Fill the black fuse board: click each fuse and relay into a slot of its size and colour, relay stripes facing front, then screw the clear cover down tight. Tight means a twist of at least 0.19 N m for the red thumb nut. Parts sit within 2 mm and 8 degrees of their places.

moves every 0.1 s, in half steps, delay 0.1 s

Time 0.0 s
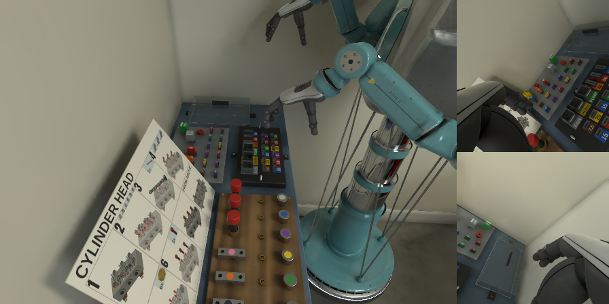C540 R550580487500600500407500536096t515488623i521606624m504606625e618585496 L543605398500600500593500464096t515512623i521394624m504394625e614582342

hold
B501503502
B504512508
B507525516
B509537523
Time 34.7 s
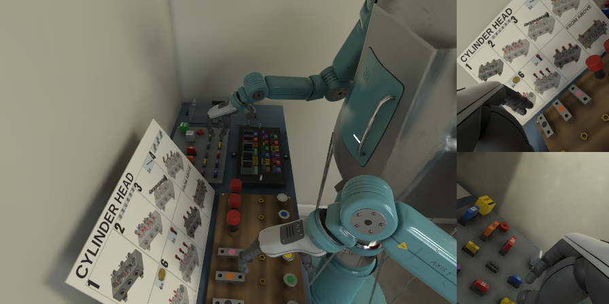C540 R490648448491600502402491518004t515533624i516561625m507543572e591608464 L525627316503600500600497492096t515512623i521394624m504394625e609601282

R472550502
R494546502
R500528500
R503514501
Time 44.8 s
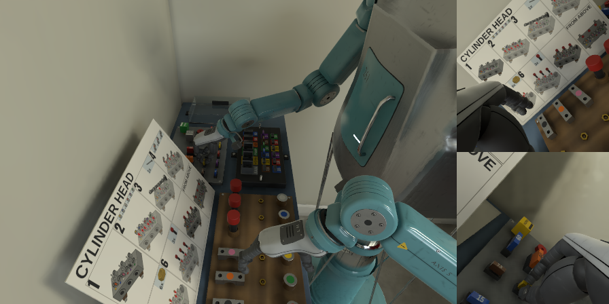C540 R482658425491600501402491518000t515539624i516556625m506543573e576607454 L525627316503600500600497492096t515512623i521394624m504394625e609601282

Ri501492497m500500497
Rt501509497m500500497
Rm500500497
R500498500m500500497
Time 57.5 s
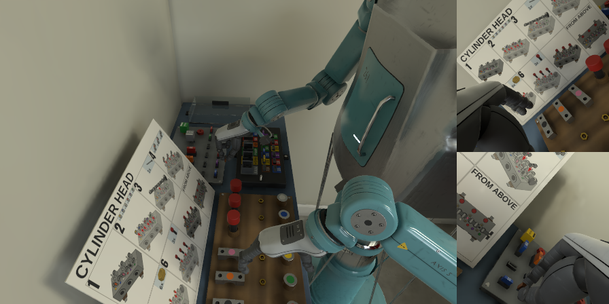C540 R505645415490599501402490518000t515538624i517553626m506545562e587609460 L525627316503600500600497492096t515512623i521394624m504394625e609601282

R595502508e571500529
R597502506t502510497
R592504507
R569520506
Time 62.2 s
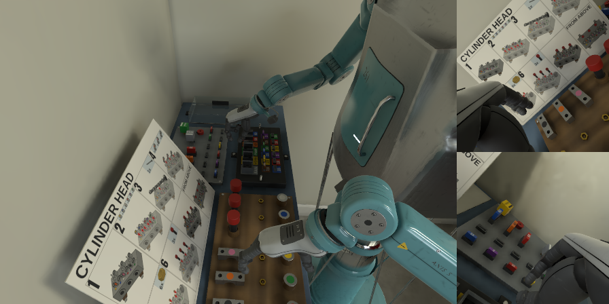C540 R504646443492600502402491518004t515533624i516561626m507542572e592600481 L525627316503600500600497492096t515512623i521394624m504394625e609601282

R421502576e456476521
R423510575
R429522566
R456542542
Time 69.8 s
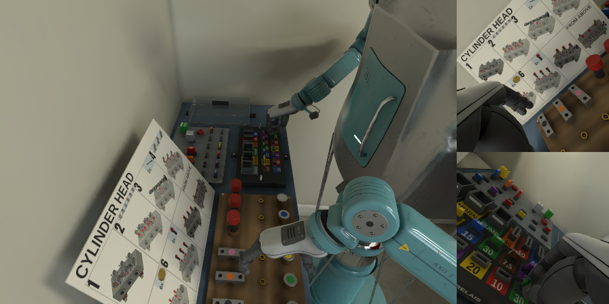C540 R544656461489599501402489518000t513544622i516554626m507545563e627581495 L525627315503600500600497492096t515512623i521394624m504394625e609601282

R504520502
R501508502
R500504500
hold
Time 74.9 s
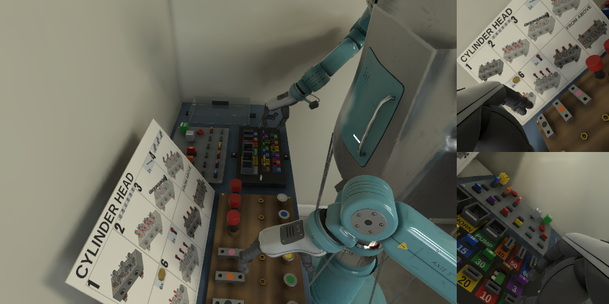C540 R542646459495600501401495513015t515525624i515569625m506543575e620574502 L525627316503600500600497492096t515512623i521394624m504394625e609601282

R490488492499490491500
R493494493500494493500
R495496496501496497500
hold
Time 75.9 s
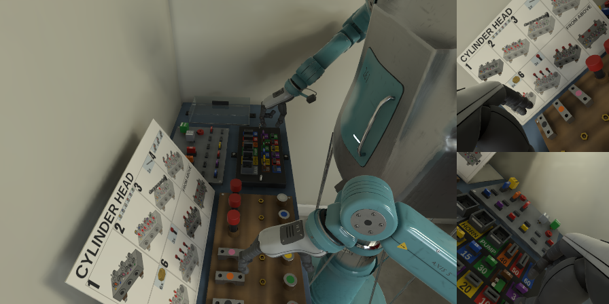C540 R541644458500600500400500507024t515520625i515575627m506543575e616573504 L525627316503600500600497492096t515512623i521394624m504394625e609601282

Rt501471497i501526496
Ri501515497
hold
hold
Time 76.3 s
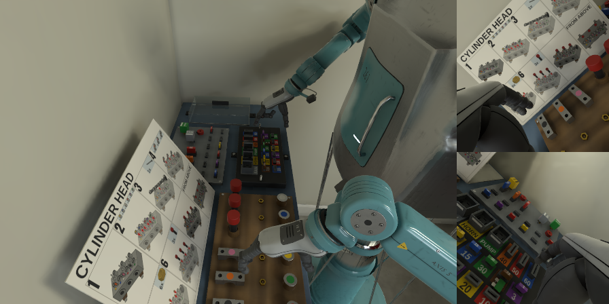C540 R541644458500600500400500507068t515490624i515604624m506543574e616573504 L525627316503600500600497492096t515512623i521394624m504394625e609601282

hold
R500502500501492502500t500510501i500494502
R501502497502482503500t500515501i500489502
R498502494506470505500t500515499i500489502
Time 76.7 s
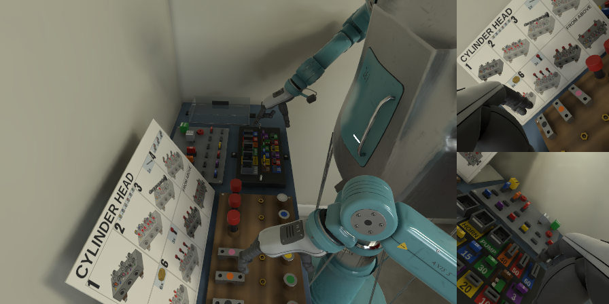C540 R541644458499600501400499503065t516493624i515603625m506543575e616572505 L525627316503600500600497492096t515512623i521394624m504394625e609601282

R497504492510458508500t499512493i500489499
R495504493512446511500t500512486i500490493
R496506491512438511500t500511484i500490488
R496506491514436510500t501509488i501489483
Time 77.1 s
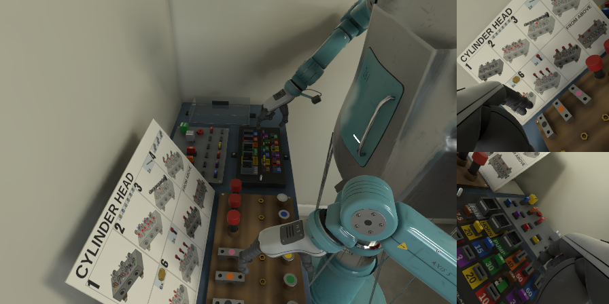C540 R540645456491599507405494470038t515511615i515586622m506543574e612566508 L525627316503600500600497492096t515512623i521394624m504394625e609601282

R497506492515434511500t501511494i501490488
R497506492513434513500t501510498i501489494
R497506492512436511500t500505500i501490499
R498506494512440511500t500501500i501495500
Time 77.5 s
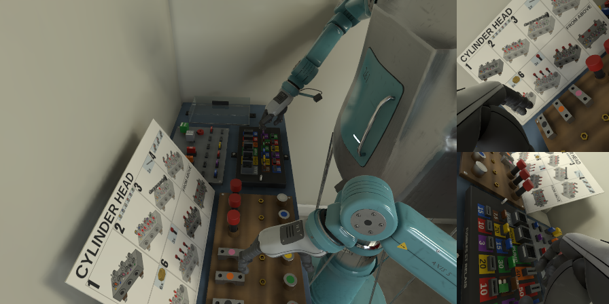C540 R539646455480597510427492432022t517522606i516575608m506543575e607561510 L525627316503600500600497492096t515512623i521394624m504394625e609601282

R498506497511446509500i501495500
R499506498511450509500
R499506498510454508500t500502500e468486503
R501506497509458506500t501504500
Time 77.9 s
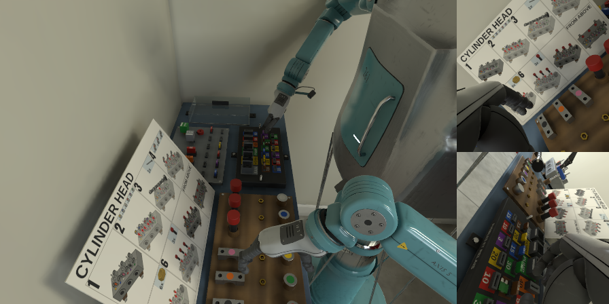C540 R538648454469595508460495408017t517523607i517568608m506543574e599557512 L525627316503600500600497492096t515512623i521394624m504394625e609601282

R501510494509462506500t500501499i500498499m500500499
R495522493506472505500t501502500i500500499m500501500
R495532489502482503500t500500499i500499499m500500499
R495532493t500503499i500497499m500500498
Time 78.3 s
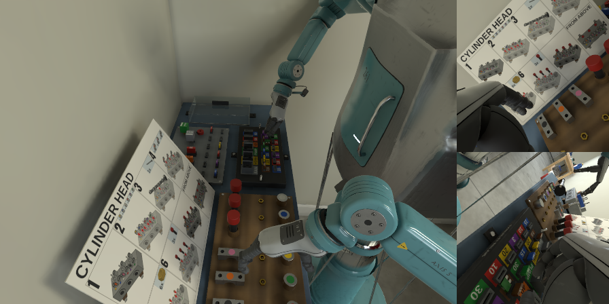C540 R537650453463593505486499401014t517526606i518566607m506543574e593556512 L525627316503600500600497492096t515512623i521394624m504394625e609601282

R499524498t500501500i500500501m500500501
Rt500501500i500499500m500500501
Rt500500501i500502501
R500500500
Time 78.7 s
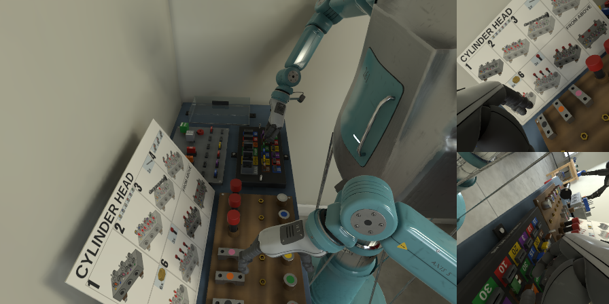C540 R536655452462592504489500401012t517528606i518566608m506543574e591560510 L525627316503600500600497492096t515512623i521394624m504394625e609601282

hold
R500502500
R500506500
R500510500
R500510500
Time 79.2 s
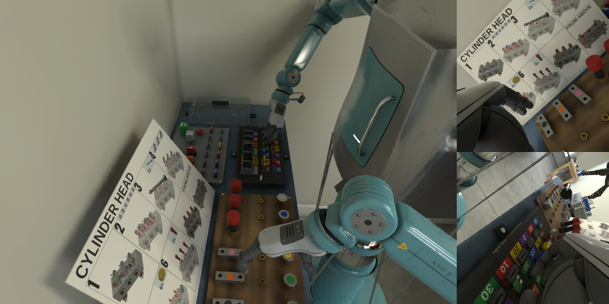C540 R537656452462592504489500401012t517528607i518566608m506544574e591561510 L525627316503600500600497492096t515512623i521394624m504394625e609601282

R501510502503498501500
R501512502
R500512500500500500500
R500512500
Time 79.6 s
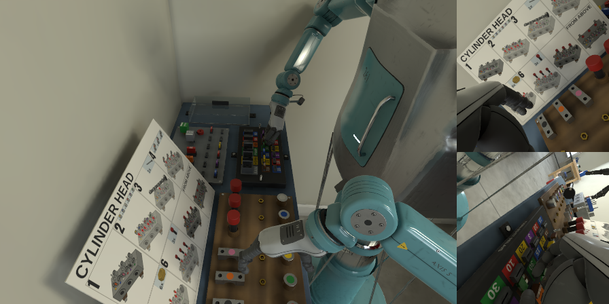C540 R537658452462592504490501401012t517528607i518566608m506544574e590562510 L525627316503600500600497492096t515512623i521394624m504394625e609601282

R500512500
R502512499
R500510500
R501508502
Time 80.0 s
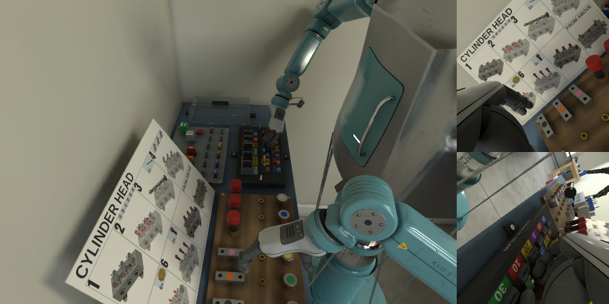C540 R537661452462592504490500401012t517528606i518566607m506544574e590564509 L525627316503600500600497492096t515512623i521394624m504394625e609601282

R500500500
R501500502i499501501
hold
hold
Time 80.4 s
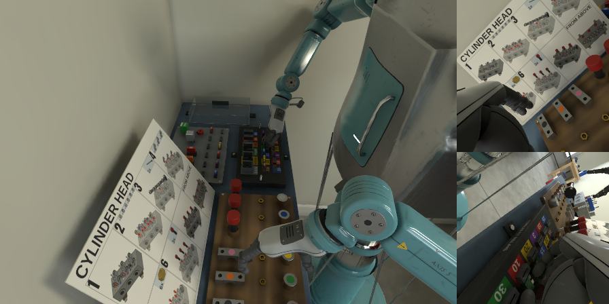C540 R537661452462592504490500401012t517528606i517567608m506544574e590564509 L525627316503600500600497492096t515512623i521394624m504394625e609601282

hold
hold
R501502502
R501504502498500501500
R499506503
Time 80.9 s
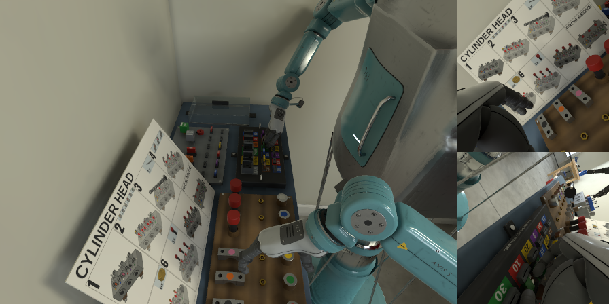C540 R537661452462592504490500401012t517528606i517567608m506544574e591564509 L525627316503600500600497492096t515512623i521394624m504394625e609601282

Ri500499500
hold
hold
R501504502t500505500i500496501
hold
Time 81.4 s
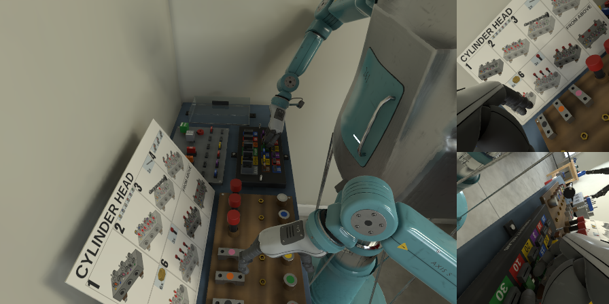C540 R537661452461592503490499401012t517528606i517567607m506544574e591564509 L525627316503600500600497492096t515512623i521394624m504394625e609601282

Ri501496500
Ri501495500
hold
Rt501499500i500501500
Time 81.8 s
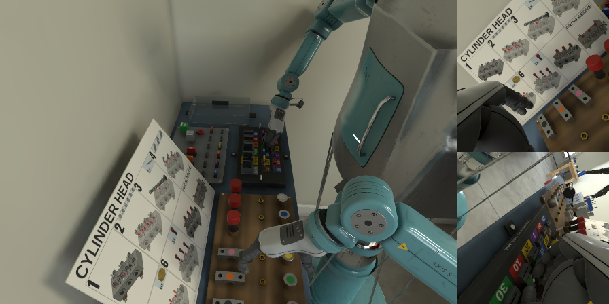C540 R537661452461592503490499401006t517533606i518563607m506543574e591564509 L525627316503600500600497492096t515512623i521394624m504394625e609601282

Rt501499499i500499500m500500499
Rm500500497
Ri500498500
Rm500500497
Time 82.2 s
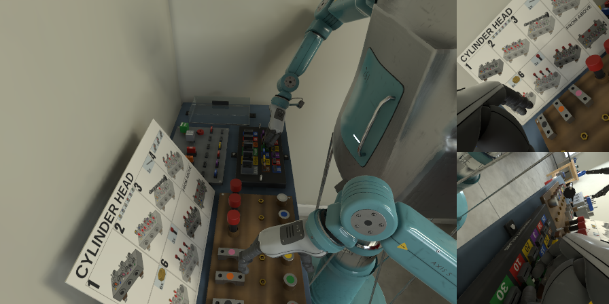C540 R537661452461592503490499401006t518531605i518562607m506544572e591564509 L525627316503600500600497492096t515512623i521394624m504394625e609601282

R500500500t500501500m500500497
R500496500
R500490500m500500498
R500486500i500498500
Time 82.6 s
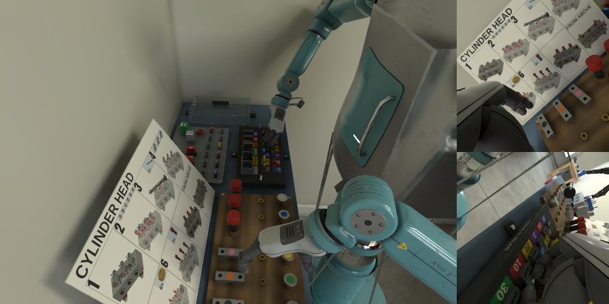C540 R537661453462592503490499401005t518532605i518562607m506544569e591563509 L525627316503600500600497492096t515512623i521394624m504394625e609601282

R500488500t500501500
Rt500501501i500499501m500500506
Rt500504501i501496501
Rt500504501
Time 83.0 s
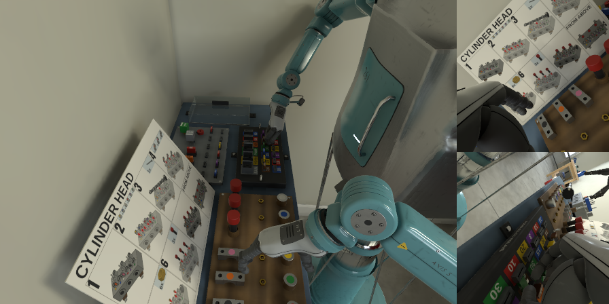C540 R537659453461592503490499401004t518533606i518560608m506543571e591562510 L525627316503600500600497492096t515512623i521394624m504394625e609601282

Rt500504500i501495500
Ri500495500
Ri500495500
Rt500498500i500499500
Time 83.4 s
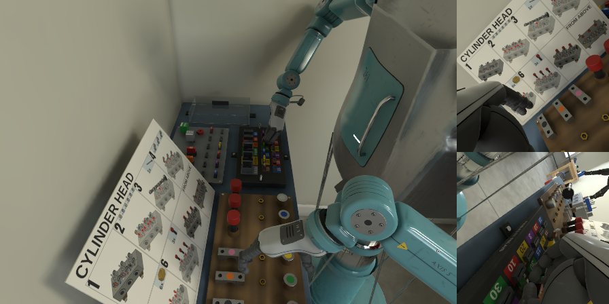C540 R537659453461592503490499401000t518537606i519555608m506544574e591562510 L525627316503600500600497492096t515512623i521394624m504394625e609601282

R500498500t500498500i500500499
R500492500t499496500i499505499
R500486500t499493501i498510500
R500476500t499491500i498513500
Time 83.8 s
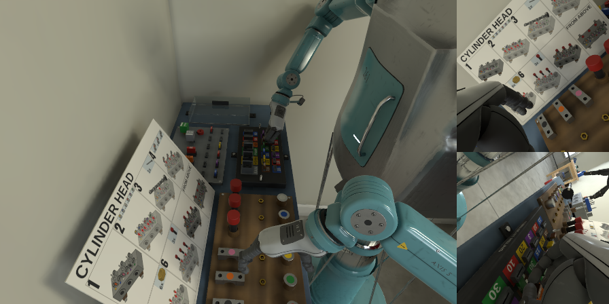C540 R537657452461592503490499401000t518535606i519556607m506544574e591561510 L525627316503600500600497492096t515512623i521394624m504394625e609601282

R500472500
R500478500
R500488500
hold
